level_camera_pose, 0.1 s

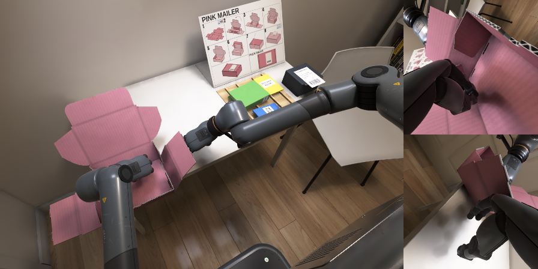R -30 679 435, -21 90 37, -87 1 -50, 63, tips 16 11 124, 27 84 125, 6 96 124, -13 40 67. L -210 687 348, -26 85 46, -87 0 -49, 0, tips 17 -42 122, 24 -51 124, 6 -47 121, -13 -47 119. Base. Camera 1501, 0 81 59, 100 0 0
R493670359479590537413501450063t500500500i500500500m500500500r500500500 L447672337474585546413500451000t500500500i500500500m500500500r500500500 B500500500

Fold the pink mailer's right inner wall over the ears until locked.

R493670359483590540413505452060i500499500m500492500 L448671337475585547412500452000t504473487i499516492m500502499 B500500501
